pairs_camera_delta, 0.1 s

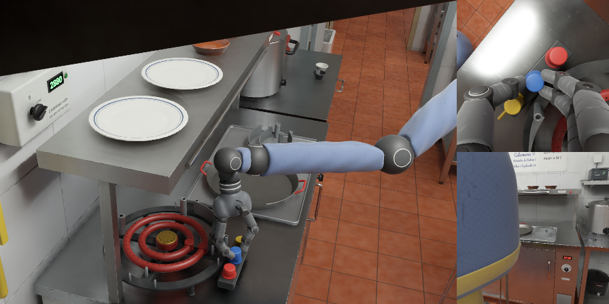R 22 276 1453, 9 95 28, -92 19 -33, 21, tips 0 -22 176, 15 22 178, -15 22 177. Base. Camera 1070, 5 -86 -51

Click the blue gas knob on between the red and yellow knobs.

position x=+0 y=+10 z=+6 rotation rx=+0.0 ry=-0.1 rz=+0.1 grip=-15 thumb thumb_x=+0 thumb_y=+21 thumb_z=-9 index index_x=+0 index_y=-19 index_z=-7 middle middle_x=+0 middle_y=-16 middle_z=-6 | base forward=+0 left=+0 turn_left=+0.0
